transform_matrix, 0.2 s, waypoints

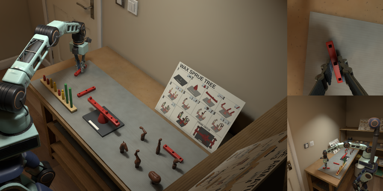R 522 473 41, 1 -1 -100, 56 -83 1, 17. Base. Camera -69 -1048 1164, 45 63 -63, 85 -53 8
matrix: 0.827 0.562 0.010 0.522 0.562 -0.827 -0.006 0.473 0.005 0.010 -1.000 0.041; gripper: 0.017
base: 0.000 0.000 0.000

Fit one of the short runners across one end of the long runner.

matrix: 0.832 0.555 0.012 0.518 0.555 -0.832 -0.004 0.454 0.008 0.010 -1.000 0.061; gripper: 0.000
